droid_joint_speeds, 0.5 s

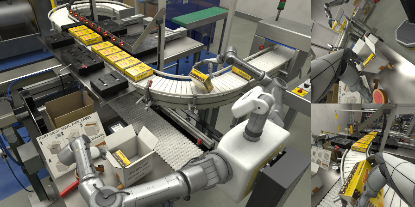R joints 42 77 -15 107 92 -66 41, 653 -368 527, 1 50 -86, 100 7 5, 104, tips 8 -17 128, 25 124 126, 7 124 128, -11 123 126. L joints 40 94 -42 97 132 -62 -93, 568 500 360, 34 0 -94, 0 100 0, 104, tips 9 10 133, 25 -112 135, 6 -113 135, -11 -113 131. Torso joints 764. Base. Camera -224 735 1362, 61 -49 -62, -62 -78 1

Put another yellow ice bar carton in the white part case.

[-0.31, -0.06, 0.37, -0.35, 0.47, 0.16, -0.06, 0.00, 0.000, 0.000, 0.000, 0.000, 0.000, 0.000, 0.000, 0.000, 0.000, 0.000, 0.000, 0.000, 0.00, 0.00, 0.00, 0.00, 0.00, 0.00, 0.00, 0.00, 0.000, 0.000, 0.000, 0.000, 0.000, 0.000, 0.000, 0.000, 0.000, 0.000, 0.000, 0.000, 0.000, 0.000, 0.000, 0.000]
